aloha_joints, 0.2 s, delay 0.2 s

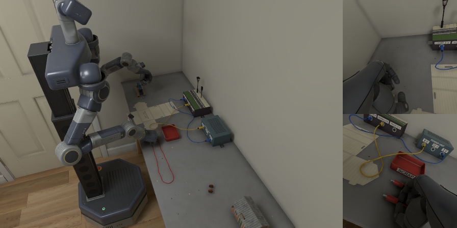R joints -41 -43 25 118 15 -39 27, 308 -178 -6, 1 26 -97, 100 -3 0, 0, tips 18 36 105, 20 53 106, 6 43 69, -10 40 62, -21 40 56. L joints 78 29 -96 129 8 -98 70, 396 197 138, 7 -26 -96, -81 -57 9, 10, tips 18 -29 106, 18 -65 107, 7 -43 75, -10 -40 66, -21 -39 60. Torso joints 636. Base. Camera 131 -1127 1020, 24 72 -65, 95 -32 -1
[1.357, 0.515, -1.674, 2.259, 0.132, -1.703, 1.222, 0.10, 0.018, -0.029, 0.106, 0.018, -0.065, 0.107, 0.007, -0.043, 0.075, -0.010, -0.040, 0.066, -0.021, -0.039, 0.060, -0.718, -0.748, 0.432, 2.068, 0.263, -0.681, 0.468, 0.00, 0.018, 0.036, 0.105, 0.020, 0.053, 0.106, 0.006, 0.043, 0.069, -0.010, 0.040, 0.062, -0.021, 0.040, 0.056, 0.636, 0.000, 0.000, 0.000]

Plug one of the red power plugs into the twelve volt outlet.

[1.356, 0.515, -1.673, 2.259, 0.132, -1.703, 1.222, 0.10, 0.018, -0.028, 0.106, 0.017, -0.064, 0.107, 0.007, -0.043, 0.075, -0.010, -0.040, 0.066, -0.022, -0.040, 0.059, -0.718, -0.749, 0.435, 2.076, 0.265, -0.691, 0.467, 0.00, 0.018, 0.045, 0.101, 0.021, 0.045, 0.103, 0.006, 0.043, 0.065, -0.010, 0.041, 0.057, -0.021, 0.041, 0.053, 0.636, 0.000, 0.000, 0.000]
